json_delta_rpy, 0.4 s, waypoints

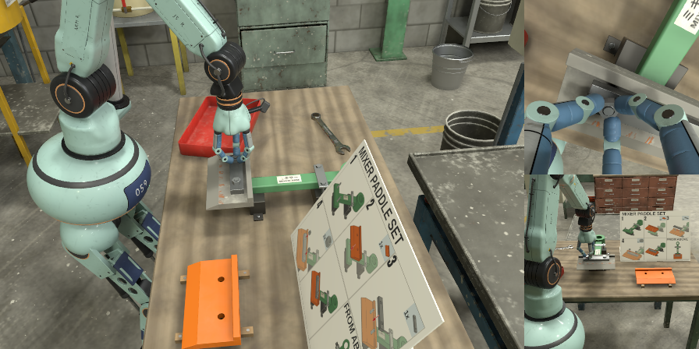R 366 -16 120, 1 1 -100, 21 -98 -1, 13, tips 0 -17 146, 10 6 146, -13 8 146. Base. Camera 683 -880 783, -22 75 -62, 97 24 -4

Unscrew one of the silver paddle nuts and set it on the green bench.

{"arm": {"position": {"x": -1.9, "y": 0.8, "z": 0.1}, "rotation": {"roll": -0.1, "pitch": -0.2, "yaw": 48.7}, "grip": 0.00, "thumb": {"thumb_x": 0.0, "thumb_y": 10.3, "thumb_z": -4.6}, "index": {"index_x": -15.2, "index_y": -9.7, "index_z": -10.0}, "middle": {"middle_x": 13.6, "middle_y": -9.6, "middle_z": -7.7}}, "base": {"forward": -0.1, "left": 0.0, "turn_left": 0.0}}
